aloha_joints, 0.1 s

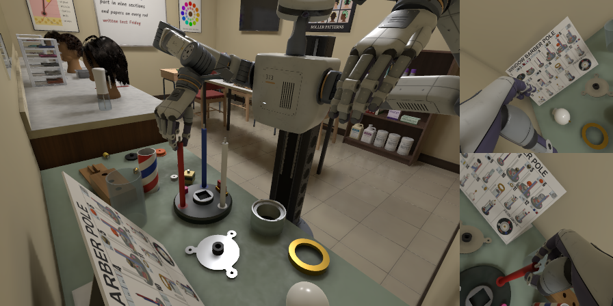R joints 114 23 -106 98 75 -64 72, 592 -10 221, 1 2 -100, 98 18 1, 8, tips 17 31 124, 16 63 125, 7 45 69, -10 42 61, -22 41 56. L joints 110 68 -71 99 91 -91 20, 520 360 383, 0 0 -100, -98 20 0, 96, tips 15 12 123, 21 -106 124, 4 -106 125, -13 -107 122, -28 -104 102. Torso joints 573. Base. Camera 932 446 470, -69 -58 -44, -66 75 5
[1.914, 1.193, -1.236, 1.725, 1.580, -1.587, 0.353, 1.00, 0.015, 0.012, 0.123, 0.021, -0.106, 0.124, 0.004, -0.106, 0.125, -0.013, -0.107, 0.122, -0.028, -0.104, 0.102, 1.982, 0.401, -1.851, 1.710, 1.315, -1.119, 1.249, 0.08, 0.017, 0.031, 0.124, 0.016, 0.063, 0.125, 0.007, 0.045, 0.069, -0.010, 0.042, 0.061, -0.022, 0.041, 0.056, 0.573, 0.000, 0.000, 0.000]

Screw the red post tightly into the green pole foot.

[1.914, 1.193, -1.236, 1.725, 1.580, -1.587, 0.352, 1.00, 0.015, 0.012, 0.123, 0.021, -0.106, 0.124, 0.004, -0.106, 0.125, -0.013, -0.107, 0.122, -0.028, -0.104, 0.102, 1.981, 0.400, -1.851, 1.710, 1.315, -1.119, 1.250, 0.04, 0.005, 0.034, 0.124, 0.027, 0.060, 0.125, 0.007, 0.045, 0.068, -0.010, 0.042, 0.061, -0.021, 0.041, 0.055, 0.573, 0.000, 0.000, 0.000]
